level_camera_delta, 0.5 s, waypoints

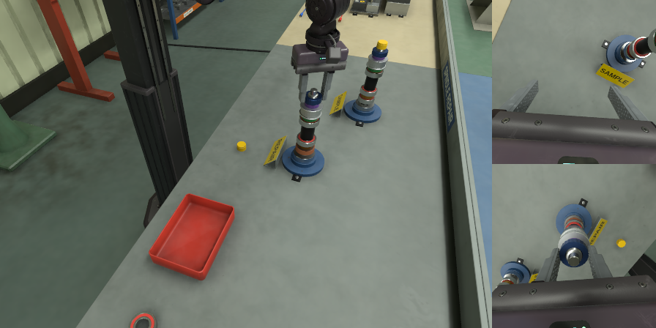R 154 433 659, 0 100 0, -99 0 -16, 43. L 274 456 1055, 34 94 1, 2 0 -100, 110. Base. Camera 1477, -1 71 70, 100 1 0

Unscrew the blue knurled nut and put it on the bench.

R501500499500377500490 L500500500500500500500 B500500500
